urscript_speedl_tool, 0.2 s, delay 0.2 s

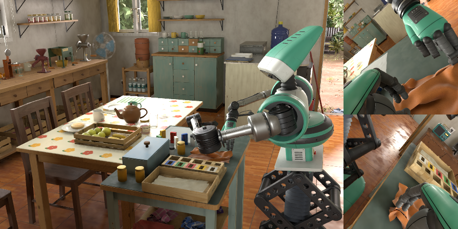R 307 745 1818, -2 100 -3, -34 -4 -94, 44, tips 15 18 125, 23 75 126, 6 77 125, -10 40 66, -22 39 59. L 146 712 1784, 4 99 15, -27 16 -95, 15, tips 15 -32 124, 24 -61 126, 6 -63 125, -10 -41 66, -21 -39 59. Base. Camera 1594, -1 29 96, 100 2 0

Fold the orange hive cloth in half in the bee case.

speedl(in_tool([0.000, 0.000, 0.000, -0.02, 0.00, 0.00]), a=5) # right
rq_move(188) # right
set_thumb([0.000, 0.023, 0.000]) # right
set_index([0.000, -0.020, 0.000]) # right
set_middle([0.000, -0.018, 0.000]) # right
set_ring([0.000, 0.000, 0.000]) # right
set_little([0.000, 0.000, 0.000]) # right
speedl(in_tool([0.073, 0.039, 0.000, 0.11, 0.01, 0.08]), a=5) # left
rq_move(248) # left
set_thumb([0.001, 0.016, 0.010]) # left
set_index([0.002, -0.002, 0.006]) # left
set_middle([0.000, 0.005, 0.007]) # left
set_ring([0.000, 0.000, 0.000]) # left
set_little([0.000, 0.000, 0.000]) # left
set_base([0.000, 0.000, 0.00])
